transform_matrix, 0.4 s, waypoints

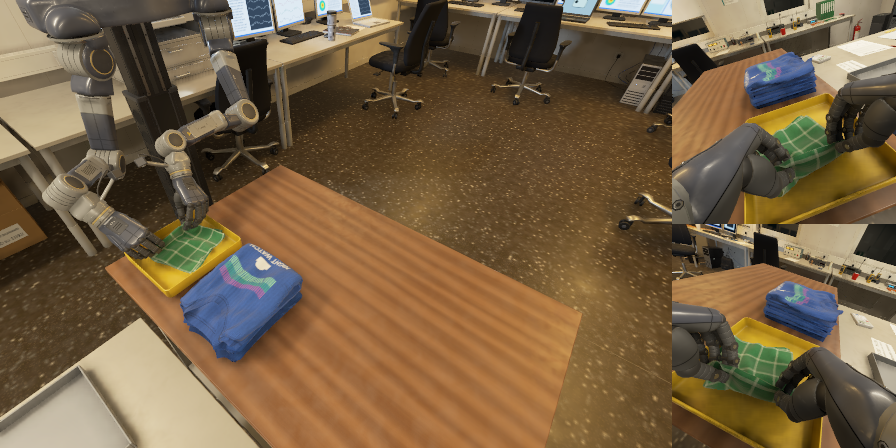R 445 -353 849, -3 39 -92, 100 6 0, 0, tips 16 41 122, 21 57 125, 4 56 125, -13 52 121, -28 53 109. L 434 -257 849, 3 -39 -92, -100 -7 0, 0, tips 17 -40 123, 21 -55 125, 4 -54 125, -13 -50 122, -28 -51 109. Base. Camera 1228 -529 1514, -46 57 -68, 77 64 1
right matrix: -0.056 0.998 -0.027 0.445 0.920 0.062 0.387 -0.353 0.388 -0.003 -0.922 0.849; gripper: 0.000; thumb: 0.016 0.041 0.122; index: 0.021 0.057 0.125; middle: 0.004 0.056 0.125; ring: -0.013 0.052 0.121; little: -0.028 0.053 0.109
left matrix: 0.062 -0.998 0.027 0.434 -0.918 -0.067 -0.391 -0.257 0.392 -0.001 -0.920 0.849; gripper: 0.000; thumb: 0.017 -0.040 0.123; index: 0.021 -0.055 0.125; middle: 0.004 -0.054 0.125; ring: -0.013 -0.050 0.122; little: -0.028 -0.051 0.109
base: 0.000 0.000 0.000

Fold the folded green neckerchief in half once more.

right matrix: -0.019 1.000 -0.012 0.445 0.921 0.022 0.390 -0.352 0.390 -0.004 -0.921 0.848; thumb: 0.016 0.052 0.118; index: 0.021 0.049 0.122; middle: 0.004 0.053 0.124; little: -0.027 0.053 0.109
left matrix: 0.025 -1.000 0.009 0.441 -0.921 -0.027 -0.390 -0.255 0.390 0.001 -0.921 0.848; thumb: 0.017 -0.054 0.118; index: 0.020 -0.045 0.121; middle: 0.004 -0.051 0.123
